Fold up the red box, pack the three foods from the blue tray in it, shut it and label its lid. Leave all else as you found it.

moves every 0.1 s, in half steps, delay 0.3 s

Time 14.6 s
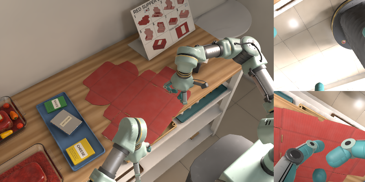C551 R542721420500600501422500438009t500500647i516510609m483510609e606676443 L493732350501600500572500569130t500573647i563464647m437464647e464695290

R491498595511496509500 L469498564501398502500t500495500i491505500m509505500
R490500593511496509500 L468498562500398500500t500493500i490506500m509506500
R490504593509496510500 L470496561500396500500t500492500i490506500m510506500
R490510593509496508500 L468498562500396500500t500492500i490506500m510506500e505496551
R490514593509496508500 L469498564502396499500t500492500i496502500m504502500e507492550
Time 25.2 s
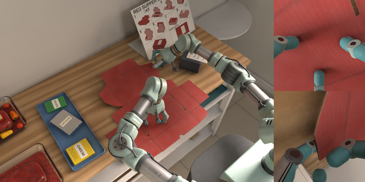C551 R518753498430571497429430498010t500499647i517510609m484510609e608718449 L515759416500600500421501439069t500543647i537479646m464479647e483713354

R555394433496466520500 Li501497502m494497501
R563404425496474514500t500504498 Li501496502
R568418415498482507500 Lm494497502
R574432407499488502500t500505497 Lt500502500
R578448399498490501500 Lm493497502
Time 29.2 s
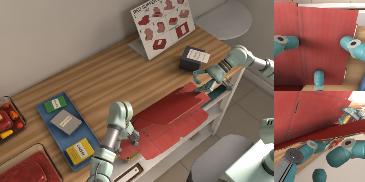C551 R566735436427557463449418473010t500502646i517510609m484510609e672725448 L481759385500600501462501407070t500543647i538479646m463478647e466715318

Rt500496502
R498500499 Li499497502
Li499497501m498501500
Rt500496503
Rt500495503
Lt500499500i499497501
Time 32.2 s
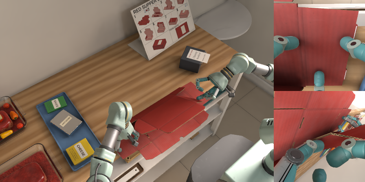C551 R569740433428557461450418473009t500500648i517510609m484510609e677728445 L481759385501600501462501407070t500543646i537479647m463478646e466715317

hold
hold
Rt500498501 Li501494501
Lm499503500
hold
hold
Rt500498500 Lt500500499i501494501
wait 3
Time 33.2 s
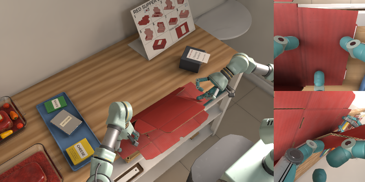C551 R569740433428557461450418473009t500500647i517510609m484510609e677728445 L481758385500600501462501407070t500543647i537479647m463478647e466715318

Lt500500501
hold
Rt500497502
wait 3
Rt500498502
R496494501 Li501493501
R484464517501502498500
R467432537502504499500 Lm499504501
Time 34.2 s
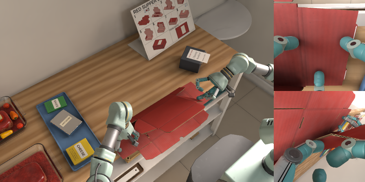C551 R569740433428557461450418473009t500500646i517510609m484510609e677728445 L481759385500600501462501407070t500543647i537479646m463478646e466715317

R450410557500506500500
R440408566500508500500 Li502493502
R433416576500508500500t500499500 Lt500501500
R429426582500508500500
R425442589500508500500t500500499
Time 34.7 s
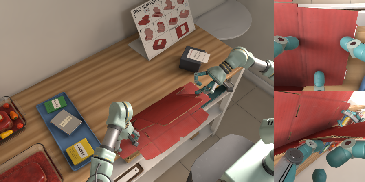C551 R565732438427557462449418474010t500499648i517510609m484510609e672726448 L481759385500600501462501408070t500543647i537479646m463478646e466715318

R423454592500508500500t500501499
R429472584502508499500t500502499
R438484571502508499500
R448496562502508499500 Li502492502
R452502556 Lm500503501
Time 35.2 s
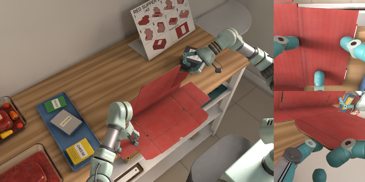C551 R553719453426557465448418477010t500498648i517510609m484510609e653717454 L481759385500600501462501407070t500543646i537479646m463479647e466715317

R452508556500506500500
R455514557
R473526564506504498500 Lt500500501
R496536570511500495500
R514542575514498492500 Li502491502
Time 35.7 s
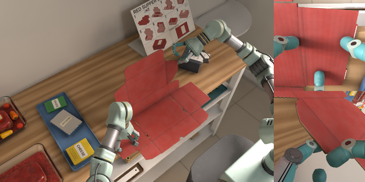C551 R540717469424557469447418479009t500500647i517510609m484510609e639713455 L481759385500600501462501407070t500543646i537479646m463478647e466715317

R520542573514498490500
R516532552510498493500 Lt500501500
hold
Lm499504500
hold
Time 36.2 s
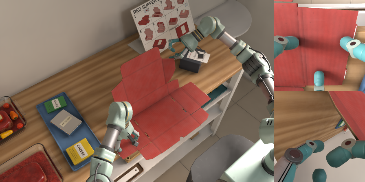C551 R539724484426562472444421474009t500500647i517510609m484510609e631710455 L481758385500600501462501407070t500543647i537479647m463478647e466715317

Li503491501
hold
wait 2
R496500499 Lm500502501
hold
Lt500502500
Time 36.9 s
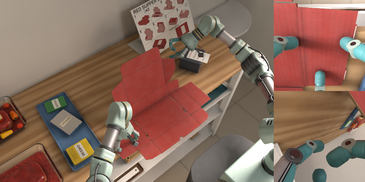C551 R540726488427564474443423472009t500500647i517510609m484510609e630709455 L481759385500600501462501407070t500542647i537478646m462480646e466715317

hold
Lm501501501
Lt500502501
hold
R508516491504504499500
R521546479510508497500 Lm501500501
R536578466515514495500
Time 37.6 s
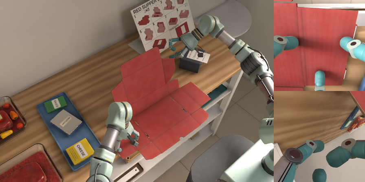C551 R540726488427564474443423472009t500500647i517510609m484510609e629709455 L481759385500600501462501407070t500543646i537478646m462480646e466715317

R544592460518516497500 Lt500503501
R541594454518516499500 Li502492502
R529586450515512500500
R512572448510508499500
R495556449 Lt500503500
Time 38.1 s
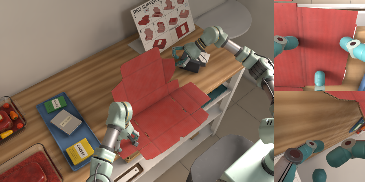C551 R545739483427567485439427470009t500500647i517510609m484510609e642718455 L481759385500600501463501407070t500542647i538478646m463479647e466715317

R486544452 Lm501499501
R480538454
R487528456505490503500
R506512458516468510500
R525494457522450516500
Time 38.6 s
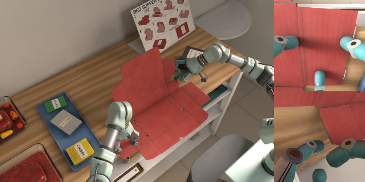C551 R547752474427568492437429469009t500500647i517510609m484510609e653728452 L481759385500600501462501407070t500543647i538478647m463479647e466715317

R535482450523444520500 Li501492502m500498501
R531474436518454518500
R516474422510472512500
R498474415
R474478414
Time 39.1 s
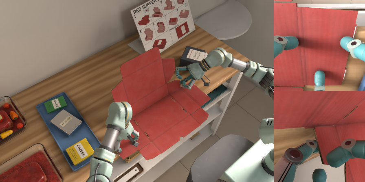C551 R549753464425563481454429447009t500500647i517510609m484510609e657731451 L481759385500600501463501407070t500543647i538478647m463479647e466715317

R456484421501500498500
R438492433508500493500t500502499 Li501492501
R433496449520498484500
R439498464539496470500 Lm500497500
R449498476554496459500
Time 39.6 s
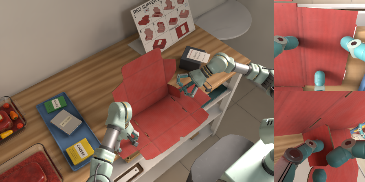C551 R547749448425562477461430441010t500499647i517510609m484510609e659731450 L481759385501600501463501407070t500544647i538478647m463479647e466715317

R457498484563498452500
R460500491566498449500
R457502494566498449500 Lt500502501
R460502499558500456500 Lm501497501
R473500500538500472500 Lt500502501
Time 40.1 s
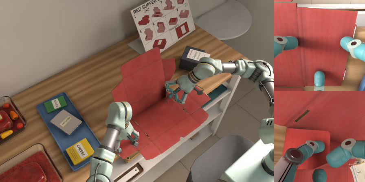C551 R536750442442582498449462423010t500501646i517510609m484510609e639721455 L480759385501600500463501407071t500543646i538478646m463479646e466715317

Li500493502
Li500494502
Rt500499500 Lm500498502
hold
Li500494502
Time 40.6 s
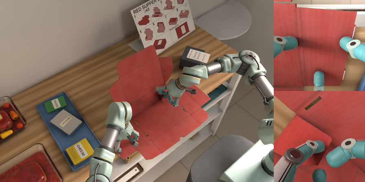C551 R531751442463590524445500416010t500501646i517510609m484510609e618704453 L480759385500600500463500407071t500542647i538477646m463478646e466715318

Lm500498501
Rt500499501
hold
Li500495501
hold
hold
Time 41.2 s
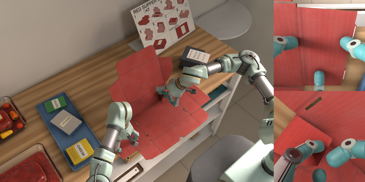C551 R531751443463590524445499416009t500500646i517510609m484510609e618704453 L480758385501600501463501407070t500543647i538478647m463479647e466715317

hold
Lt500502500
hold
hold
Lt500502500
Li499495501
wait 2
Li499496501
Lm500497500
hold
R508498500490500507500
R525496501466502525500 Lm500497501
R540494502444502542500
R546496507429502555500 Lt500502501
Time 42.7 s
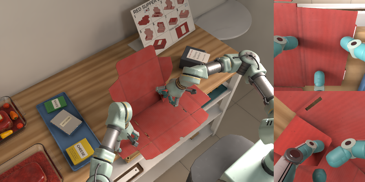C551 R531751443463590524445499416009t500500647i517510609m484510609e618704453 L480759385500600501463501407071t500543646i538478646m463479646e466715317

R550496514427504557500t500501500 Li498497502
R554498519429504557500
R562498534443504546500
R571500556463504530500
R583500561483504507500
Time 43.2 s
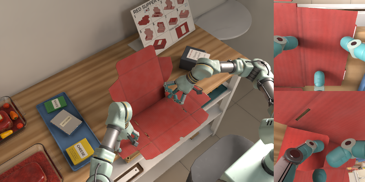C551 R537750442440580493450456425009t500500647i517510609m484510609e639721454 L480759385500600501463501407071t500543646i538478646m463479646e466715317

R596496542495508485500
R608494518498512467500
R615490501499514456500 Lt500501501
R599492497501512460500 Lm500496502
R564494498500508473500
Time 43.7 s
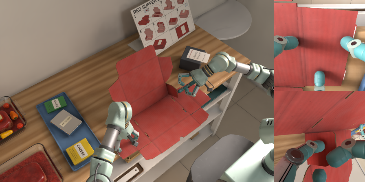C551 R552750451426564477458431442010t500501647i517510609m484510609e661731450 L481759385501600500463501407071t500544647i538478647m463479646e466715317

Lt500501500
Lm500496501
R499498498 Li498497501
hold
R498498494499500498500 L501520498t500497500i496500501m503499501
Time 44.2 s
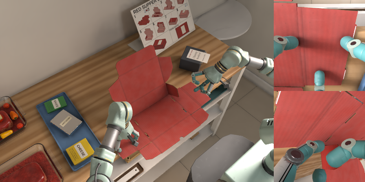C551 R570749452441579482439442446010t500501647i517510609m484510609e671722449 L481758385500600501463501407070t500543647i538478647m463479647e466715318

R497498461499508490500 L501494498t500488500i489505500m511505500
R493496421500516479500 L502464499496504501500i489506500m511506500
R491496386500524471500e451474519 L513446509498524501500t500487499i489506499m512506499
R492494369500526466500 L525434522500550500500t500487499i489507499m512507499
R495494364500528466500 L539452532500578500500t500488500i489507500m511507500
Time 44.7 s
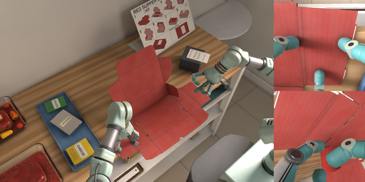C551 R570749449443580483436444447010t500501647i517510609m484510609e671721449 L481758385500600500463500407060t500536647i533480647m466481647e466715317

R495494366498528465500 L546474543500594500500t500494500i490506500m509505500
R492496369498528465500 L550490548500604500500t500496500i496503500m505503500
R491496371498528465500 L550498550500608500500t500497499i496503498m505503498
R490502378498524467500e328508497 L550498548500606500500t500487494i485509491m516509491
R489508386500522471500e318556477 L549498544500604500500t500498499i496502498m504502498
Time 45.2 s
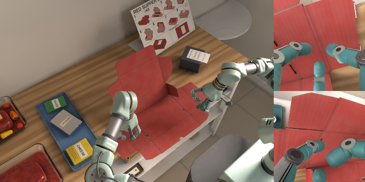C551 R569749423461592492416461461010t500501647i517510609m484510609e656716454 L486749391500600499427500432025t500521646i518490647m483490647e467706324

R485524402498518478500e339590465 L549498544500604500500t500494498i492504496m508505496e525486555
R479538423498514486500e375594458 L549498546500606500500t500506503i506496504m494497504
R477552444e422584463 L550498550500608500500t500505503i506496504m492496504
R474560462498504499500 L552498549502608499500i507496504
R475562472499502502500 L552500549502608499500
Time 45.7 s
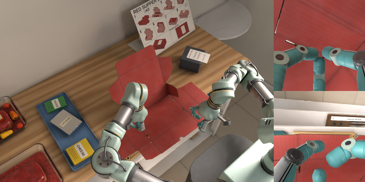C551 R566751400480598496405479476010t500501647i517510609m484510609e621719453 L496749401500600499400500500004t500512644i508495642m493496642e472701335

R473562479 L552508547499606498500
R470550492 L540524536500584500500
R465534508499500502500 L525542522500554500500
R465516523 L511558507
R465504529 L504562501
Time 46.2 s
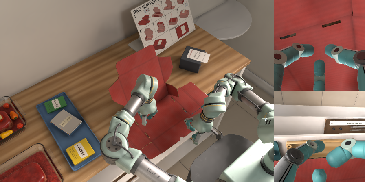C551 R560764393481598496404480479010t500501647i517510609m484510609e610734446 L506750411500600499428501570020t500518647i515491646m485491646e478697346

R472482525 L502548499
R480456518 L501528498
R486432517t500501499
R484420517501502502500
R478420525501504502500 Lm500498501
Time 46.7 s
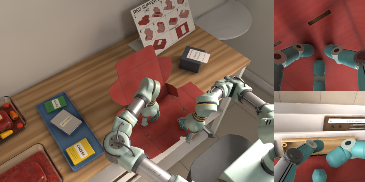C551 R554766397480598495404480479010t500498648i517510609m484510609e610736446 L508759413499600500440499580019t500518646i515491646m485492646e480702349

R472422533t500505497 Li501499502m500498502
R467432543500504500500t500506497
R459444552500504500500
R453462560t500505497 Lt500500501
R451478567502504499500t500506497 Lm499497502
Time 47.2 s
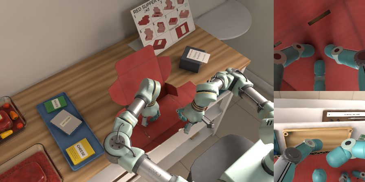C551 R551753401479598495404479481011t500497648i517510609m484510609e608726448 L508759413499600501440499580019t500518646i515491646m484492646e480702349

R451500567502506499500
R453516566
R463520551501504502500t500506497 Li502499502m499497502
R476516532t500505497 Lt500501501i502498502
Lm499496502
